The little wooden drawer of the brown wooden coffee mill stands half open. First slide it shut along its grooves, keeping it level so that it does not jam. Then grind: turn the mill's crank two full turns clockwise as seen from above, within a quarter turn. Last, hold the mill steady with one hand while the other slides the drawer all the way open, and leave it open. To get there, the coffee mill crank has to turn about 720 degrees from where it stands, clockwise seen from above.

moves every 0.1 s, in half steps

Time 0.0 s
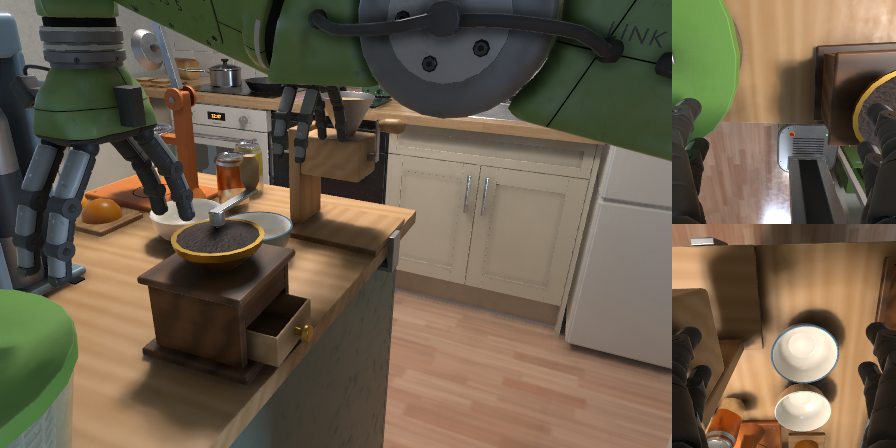C523 R492549445500600500458500409126t518426647i518574647m482574647r482426647e561501412 L450549355500600500541500591126t518574647i518426647m482426647r482574647e519501323

R504498499 L504498499t500499500i500501500m500501500r500499500
R505500495500496502500t500506500i500494500m500494500r500506500 L507498497t500494500i500506500m500506500r500494500
R504502491501492504500t500512500i500489500m500489500r500511500 L513498498502500502500t500488500i500512500m500512500r500488500
R505504483502482509500i500489500m500489500r500511500 L523500498503500505500t500488500i500512500m500512500r500488500
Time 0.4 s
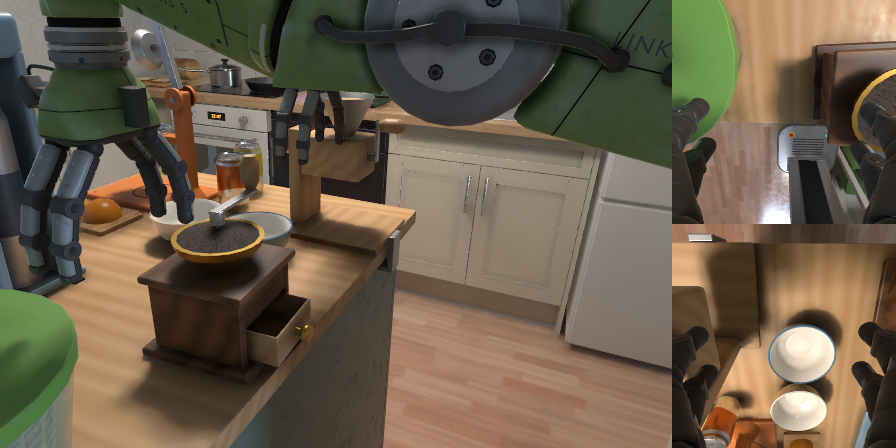C523 R492549444498600500462499408115t518435647i518566647m482566647r482434647e562503412 L451549355499600500541500591114t518565647i518435647m482435647r482565647e520502323

R505506474505470515500t500509499i500489499m500489499r500511499 L535500498503500507500t500491500i500511500m500511500r500489500
R506514467508458520500t500506500i500489500m500489500r500511500 L549500497502498509500t500494500i500511500m500511500r500489500
R508516459514448525500t500505500i500489500m500489500r500511500 L562502497504498511500t500495500i500511500m500511500r500489500
R507518454517442528500t500506500i500488500m500488500r500512500 L571506499508498514500t500495500i500511500m500511500r500489500
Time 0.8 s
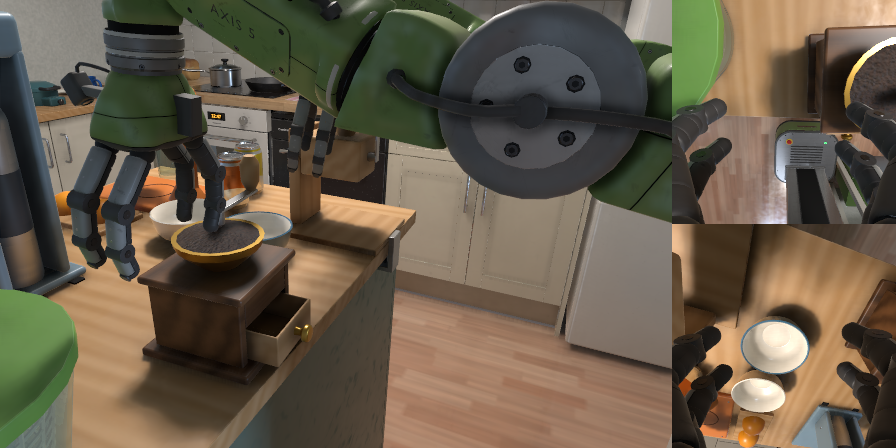C523 R492552436481598505494504400094t518443647i518553647m482553647r482447647e570515406 L461549355491600504541500591093t518557647i518448647m482448647r482552647e530511320

R507520454519440528500t500507500i500489500m500489500r500511500 L579510501508498514500t500494500i500511500m500511500r500489500
R505522454521442526500t500508500i500489500m500489500r500511500 L583516503507498516500t500493500i500511500m500511500r500489500
R505522454526444525500t500508500i500488500m500488500r500512500 L582524509509498516500t500492500i500511500m500511500r500489500
R503522454530446526500t500508500i500488500m500488500r500512500 L575532512509496516500t500491500i500511500m500511500r500489500
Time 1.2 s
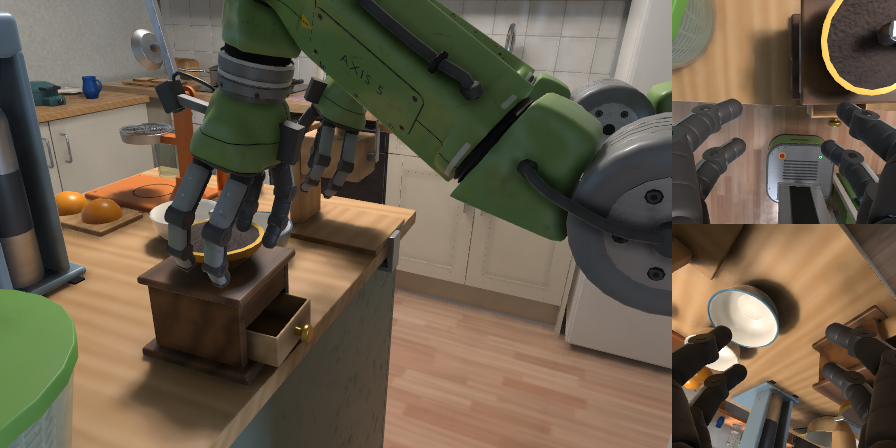C523 R492557427459591509534524409071t518452647i518539647m482539647r482461647e582530398 L478553357478597510539499592072t518548647i518460647m482460647r482540647e548525315

R503522454534446525500t500509500i500488500m500488500r500512500 L570540515507496516500t500491500i500505500m500505500r500495500
R503522454536448523500t500509500i500488500m500488500r500512500 L565548520508498514500t500491500i500505500m500505500r500495500
R505522454538450523500t500510500i500489500m500489500r500511500 L559554523510498514500t500490500
R505522454540452524500t500512500i500494500m500494500r500506500 L552560524510498514500t500497499i500507499m500507499r500493499
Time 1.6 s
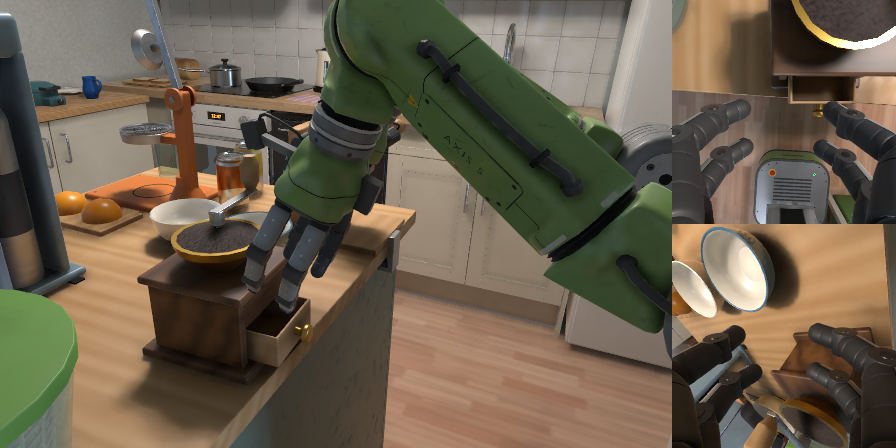C523 R492561417440579513557554438046t518464647i518526647m482526647r482474647e596542390 L491564361467593515537498593054t518537647i518466647m482466647r482534647e563539309

R505522452545454523500t500512500i500496500m500496500r500505500 L546562525508498514500t500489498i500519496m500519496r500481496
R503522454547456523500r500501500 L540566526508498514500t500499500i500501500m500501500r500499500
R503524454549458521500t500506499i500488497m500488497r500512497 L536570525510498514500t500498501i500496501m500496501r500504501
R503522454551460522500t500502500i500499500m500499500r500501500 L530568524508500514500
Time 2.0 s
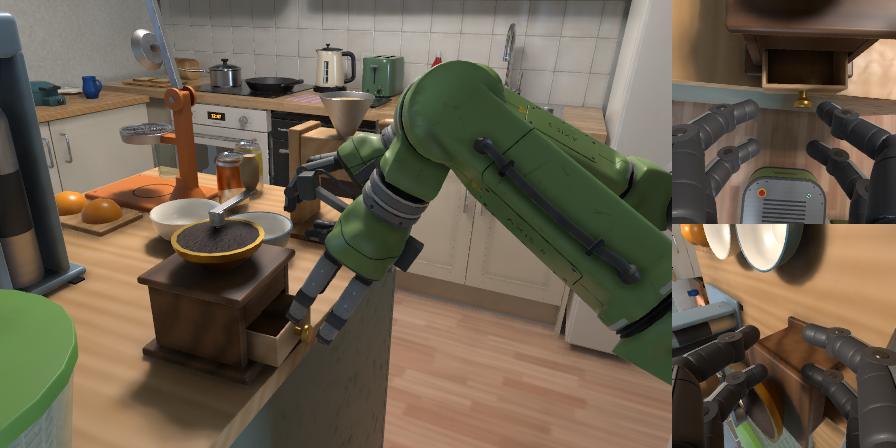C523 R492566407424563516560578482029t518474646i518520646m482520646r482480646e610550385 L499578367457588520536496593047t518533647i518470647m482470647r482530647e574550303

R503522454553464520500t500504499i500495499m500495499r500505499 L525562521508500512500
R503520460549470519500t500502500i500505501m500505501r500495501 L517552515506498509500i500498500m500498500r500502500
R502516466544476516500 L512542510505498507500
R501510476532484512500 L509530508503500505500
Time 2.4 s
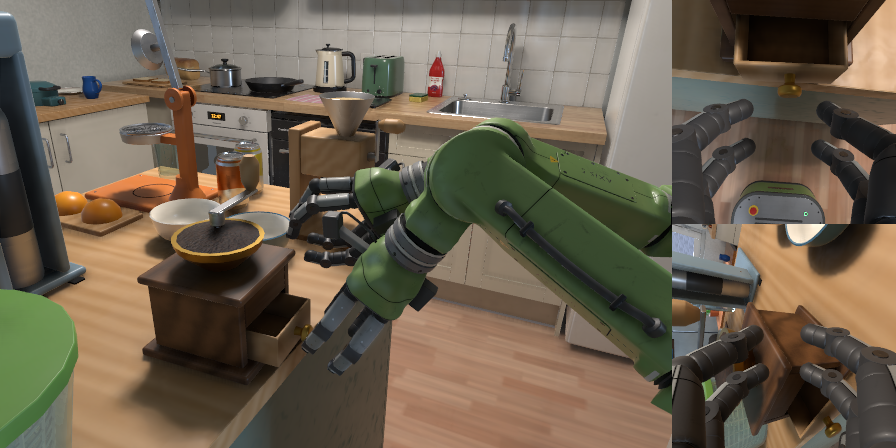C523 R492569399414547518550584522029t518477646i518522646m482522646r482478646e621555382 L502589371452585523535495593050t518533647i518467647m482467647r482533647e580554299

R501508484521490508500 L507520505504500503500
R502504490511494504500 L504510503502500502500
hold
L502498498
hold
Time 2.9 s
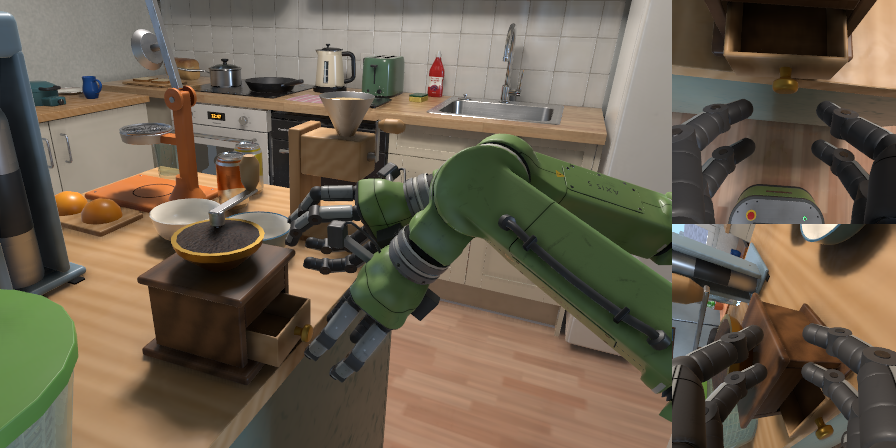C523 R492570397412543518547583530030t518477646i518523646m482523646r482477646e623556381 L502591371451584523536495593050t518533647i518467647m482467647r482533647e581555298

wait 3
R502498500 L502498498
hold
L502498498
R502498498
hold
R500498500
R491500502 L496502501
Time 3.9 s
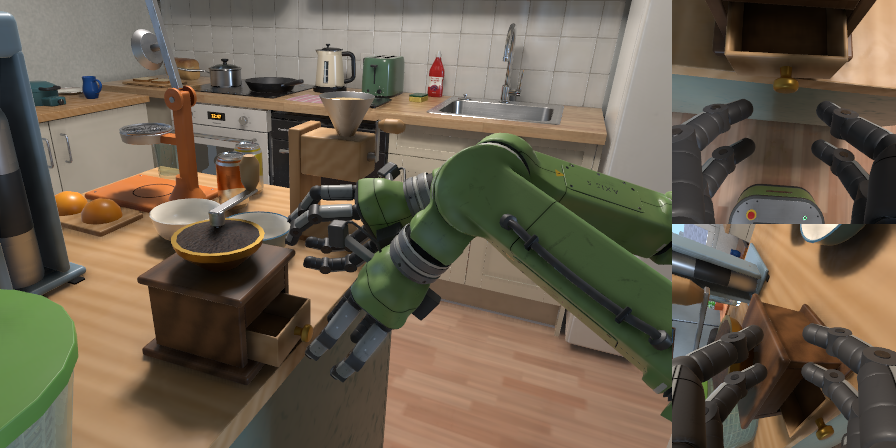C523 R491570398412543518547583530030t518477646i518523646m482523646r482477646e623556381 L502591371451584523536495593050t518533647i518467647m482467647r482533647e581555298

R483504503 L489504504
R481510503 L483502505
R485516503 L480500507
R493520503 L478500508
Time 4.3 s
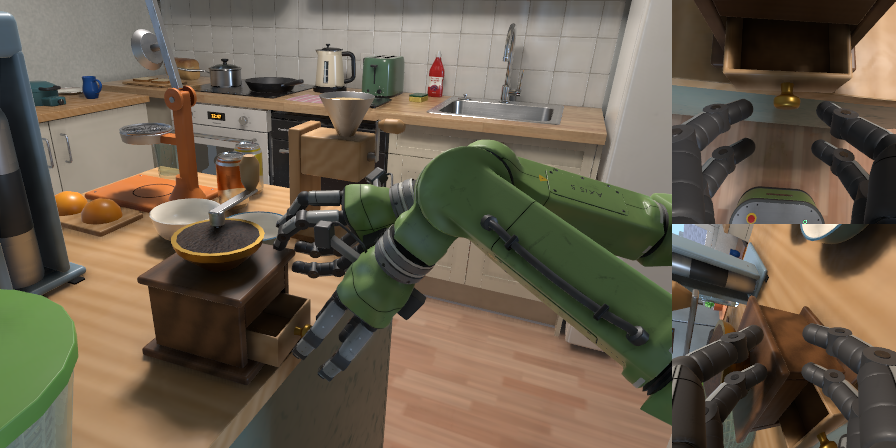C523 R487573399412543518547583530030t518477646i518523646m482523646r482477646e619556382 L498592373451584523536495593050t518533647i518467647m482467647r482533647e579555300

R502524500 L478498510
R506528499 L480498508
R506534501r500504500 L480498508
R504534501r500508499 L476498510
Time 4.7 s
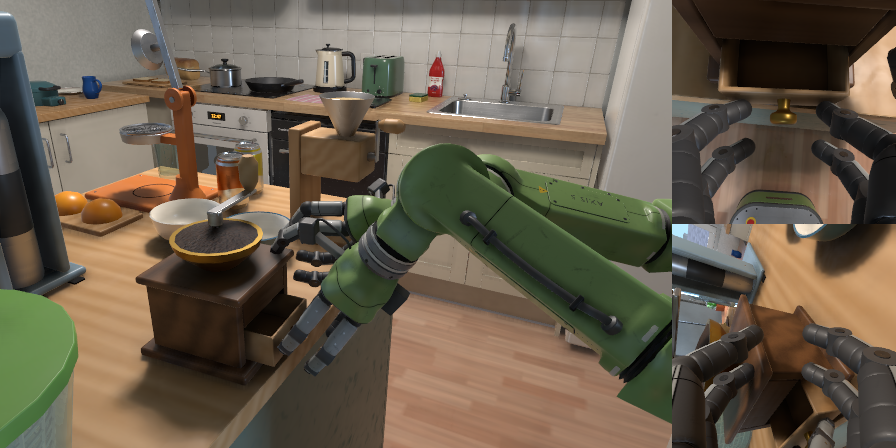C523 R488576399411542518545584529030t518477646i518523646m482523646r482465648e620557382 L494591374451584523535495593050t518533647i518466647m482467647r482533647e575555303

R502532500r500514498 L471498511
Rr500518497 L470500511t500500499
Rr500523497 L470500511
R498524498r500526496 L474500507
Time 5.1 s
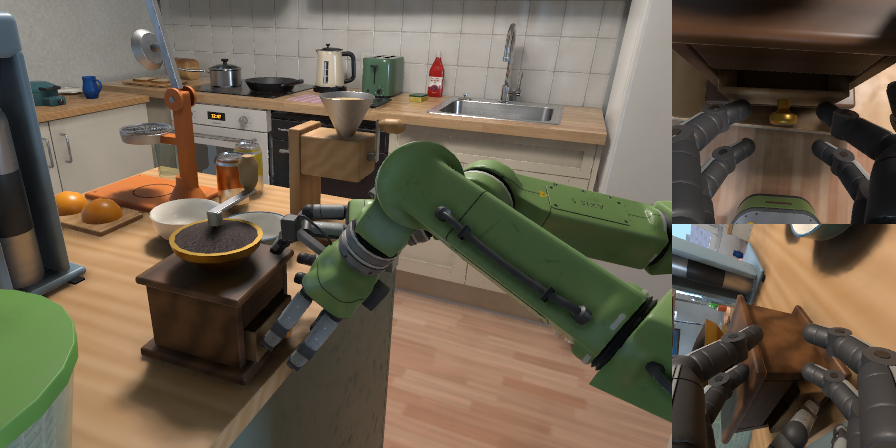C523 R488577399410541518544585529030t518477646i518523646m482523646r482462648e621557382 L489591376451584523535495593050t518533646i518466647m482467647r482533647e572554307

Rr500529495 L480500507
Rr500531494 L483500505i500501500
Rr500534493 L485500505
Rr500535492 L487500506i500501500
